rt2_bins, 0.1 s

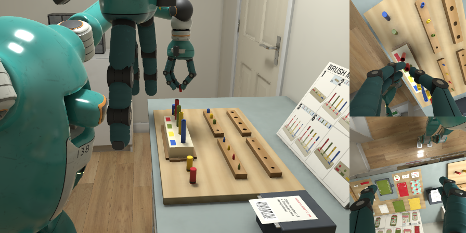R 321 -354 373, 0 0 -100, 0 100 0, 126, tips 0 -75 146, 12 74 147, -12 74 147. L 358 345 190, 1 0 -100, 93 -38 1, 8, tips 0 10 145, 12 -12 146, -12 -18 147. Base. Camera 378 -688 493, -3 93 -37, 100 4 1

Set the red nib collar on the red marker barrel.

0 128 128 128 128 128 128 0 128 128 128 128 128 128 128 128 128 126 129 124 128 128 128 255 128 128 128 128 128 128 128 128 128 128 128 128
